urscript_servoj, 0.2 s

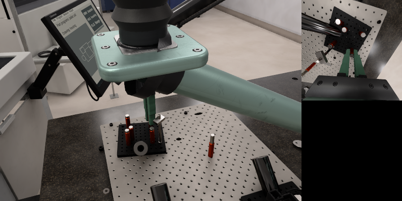R joints -44 51 72 58 126, 375 361 42, 0 0 -100, 99 15 -1, 11. Camera -159 494 454, 82 -21 -54, -28 -96 -5
servoj([-0.7656, 0.8904, 1.2527, 1.0052, 2.1909])
rq_move(219)

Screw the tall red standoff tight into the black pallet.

servoj([-0.7656, 0.8909, 1.2555, 1.0002, 2.2007])
rq_move(255)
